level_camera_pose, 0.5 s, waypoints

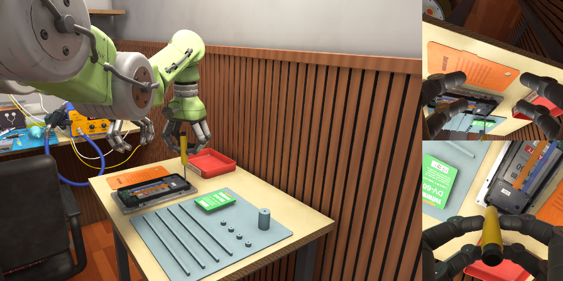R -62 296 739, 0 100 -1, -89 0 45, 11, tips 18 -14 130, 18 13 130, -18 6 129, -18 -6 129. L -225 323 862, 34 90 -26, 60 0 80, 60, tips 19 38 139, 18 -38 138, -18 -38 138, -18 38 138. Base. Camera 1218, 0 34 94, 100 0 0
R485574435500600499411500545011t500500500i500500500m500500500r500500500 L444581466534590474560500580060t500500500i500500500m500500500r500500500 B500500500

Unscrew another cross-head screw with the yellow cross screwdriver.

R479574434500600500422500437000t500508496i500486492m500489493r500511493
